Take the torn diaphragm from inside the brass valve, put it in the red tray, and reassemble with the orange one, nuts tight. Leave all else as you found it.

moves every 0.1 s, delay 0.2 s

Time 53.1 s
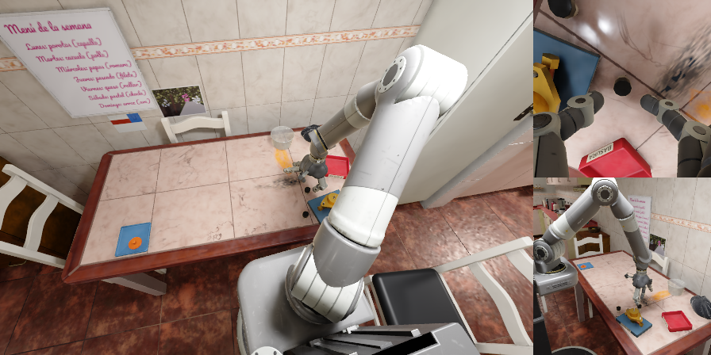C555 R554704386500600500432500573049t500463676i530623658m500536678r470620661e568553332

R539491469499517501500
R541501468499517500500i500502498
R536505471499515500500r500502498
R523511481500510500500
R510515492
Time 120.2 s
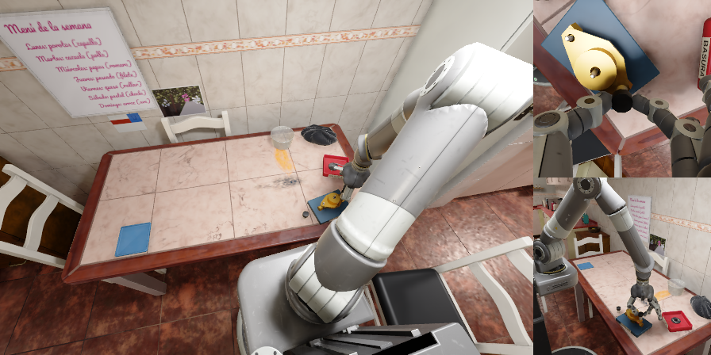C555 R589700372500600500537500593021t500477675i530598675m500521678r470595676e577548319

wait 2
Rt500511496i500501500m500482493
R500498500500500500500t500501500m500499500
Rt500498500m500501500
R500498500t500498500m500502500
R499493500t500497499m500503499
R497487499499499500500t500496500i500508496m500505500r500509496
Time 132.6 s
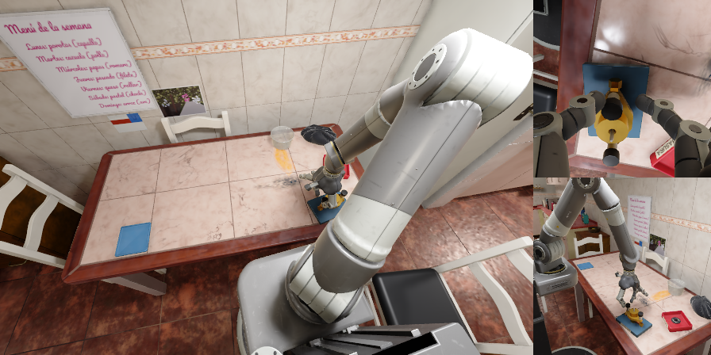C555 R561699364500600499462501592037t500467676i530624658m500527678r470622660e569543318

R514500471t500506499
R514500479t500501500r500504496
R508500498t500499500i500501500
R507501508
R511500508t500498500m500498500r500505496
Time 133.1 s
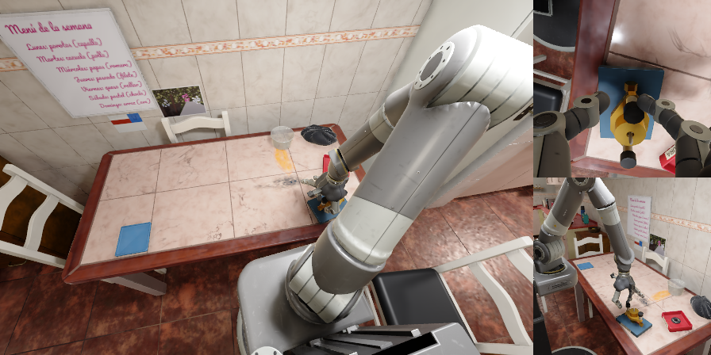C555 R564699357500600500461500592033t500473675i530624657m500529678r470621660e569541315

R513500505m500497500
R514500503m500495499r500503497
R514500500m500493498
R511500499m500492498
R503500505m500491498
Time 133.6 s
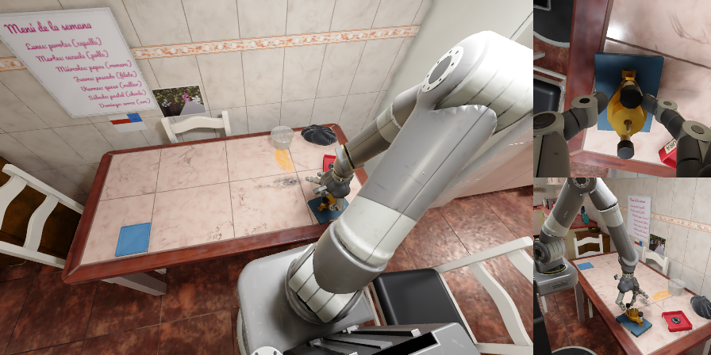C555 R570700360500600500461500592038t500471676i530625657m500532679r470625657e573543314

R494500511m500491498
R488500507m500494499
R486500499m500501500
R491500496m500504501
Rm500504501
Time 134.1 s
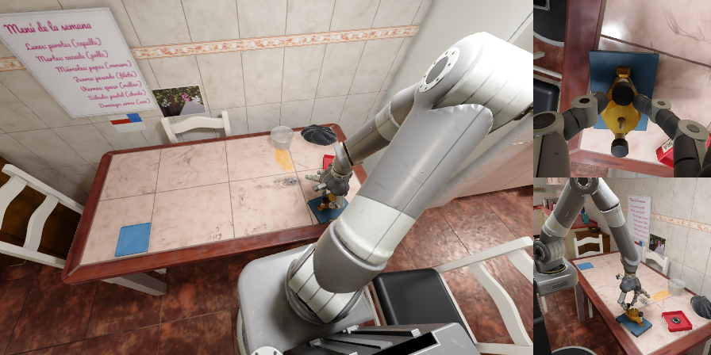C555 R568700363500600499462501592029t500471676i530625657m500523677r470625657e573544316

R500500500
hold
R499500501
R496500504
R492500507
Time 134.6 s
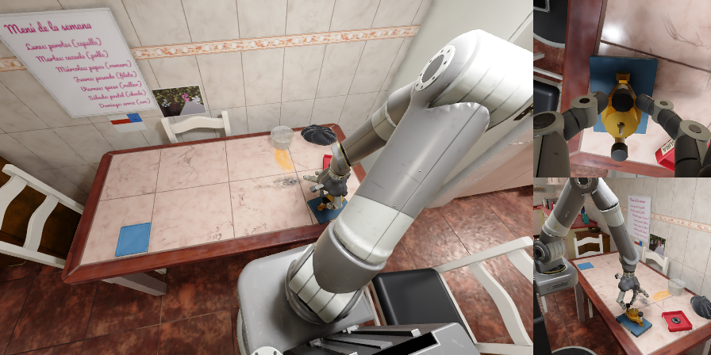C555 R566700362500600500462500592033t500471676i530625657m500527678r470625657e571543316

R488500506
R486500504
R487500505t500504500
R491501503t500505499
R503500487t500506499
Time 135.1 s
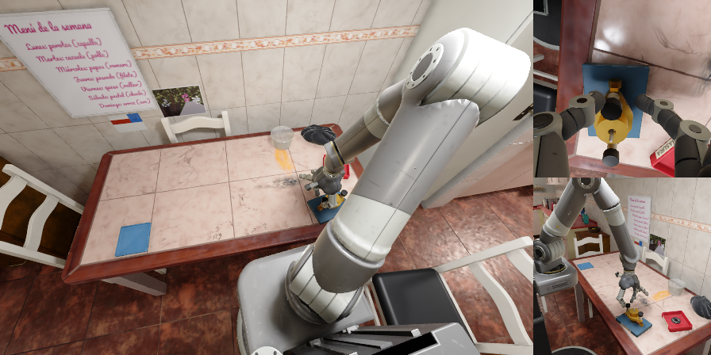C555 R561700364500600499462501592037t500467676i530625657m500527678r470625657e569543319

R513500471t500506499e507493483
R513500479t500502500
R509500499t500499500
R508500509
R511500508
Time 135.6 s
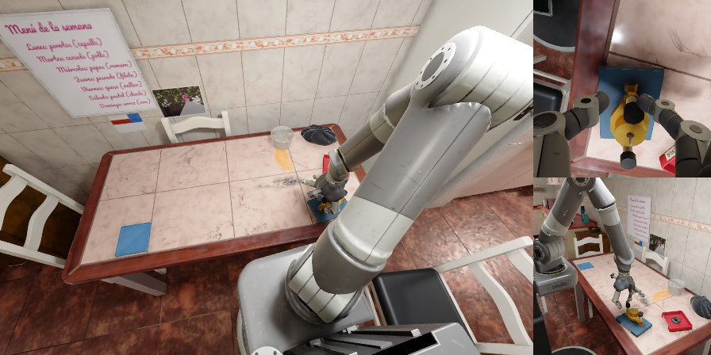C555 R564700357500600500461500592034t500472676i530624657m500529678r470625657e570541316

R513500505m500497499
R514500503m500495499
R513501500m500493499
R511500500m500492498
R502500512m500491498
